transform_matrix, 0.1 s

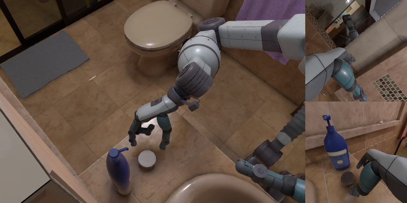R 614 -414 66, 43 37 -82, 65 -76 0, 48, tips 21 11 153, 22 104 155, 8 54 93. L 690 -122 452, 60 -79 -11, -79 -61 1, 119, tips 21 14 152, 30 -130 154, 6 -130 154. Camera 835 -184 867, -36 -36 -86, -73 68 2
right matrix: 0.627 0.646 0.434 0.614 0.533 -0.763 0.365 -0.414 0.567 0.003 -0.823 0.066; gripper: 0.048; thumb: 0.021 0.011 0.153; index: 0.022 0.104 0.155; middle: 0.008 0.054 0.093
left matrix: 0.076 -0.793 0.605 0.690 -0.076 -0.610 -0.789 -0.122 0.994 0.014 -0.106 0.452; gripper: 0.119; thumb: 0.021 0.014 0.152; index: 0.030 -0.130 0.154; middle: 0.006 -0.130 0.154

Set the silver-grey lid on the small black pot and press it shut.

right matrix: 0.629 0.646 0.433 0.586 0.534 -0.763 0.364 -0.437 0.566 0.002 -0.825 0.089; index: 0.022 0.105 0.155; middle: 0.008 0.054 0.092
left matrix: 0.075 -0.792 0.606 0.690 -0.076 -0.610 -0.788 -0.122 0.994 0.013 -0.106 0.452
